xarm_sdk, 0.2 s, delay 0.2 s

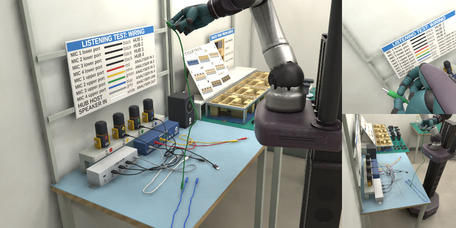R 418 180 601, 69 52 -50, 61 -80 0, 0, tips 18 37 106, 19 54 108, 7 45 62, -10 42 56, -22 42 51. Base. Camera 123 1210 729, 26 -90 -35, -96 -27 -4
arm.set_servo_cartesian([418.0, 180.3, 601.2, -179.8, -59.9, 37.2])
arm.set_gripper_position(0)
arm.move_thumb(17.9, 36.7, 105.9)
arm.move_index(19.0, 54.5, 107.7)
arm.move_middle(6.6, 45.3, 62.3)
arm.move_ring(-10.4, 42.5, 56.0)
arm.move_little(-21.6, 41.5, 51.0)
base.move(0.0, 0.0, 0.0)

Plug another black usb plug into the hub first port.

arm.set_servo_cartesian([455.6, 220.8, 610.1, -179.5, -59.3, 48.9])
arm.set_gripper_position(5)
arm.move_thumb(17.4, 50.7, 97.9)
arm.move_index(22.8, 37.5, 93.8)
arm.move_middle(6.6, 45.4, 62.3)
arm.move_ring(-10.6, 42.7, 55.7)
arm.move_little(-21.1, 41.5, 51.0)
